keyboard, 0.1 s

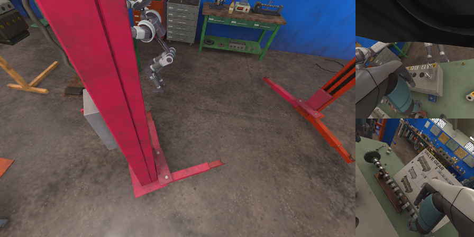R -943 988 2419, -1 100 10, -97 1 -24, 27, tips 22 25 153, 22 91 155, 9 54 93. L -971 952 2100, -5 100 9, -86 0 -51, 26, tips 21 -26 153, 22 -90 155, 9 -54 93. Base. Camera 1148, 5 80 60, 100 -6 0

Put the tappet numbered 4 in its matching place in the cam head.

R> a8 f7 w20 q2 x1 L> a11 s2 q4
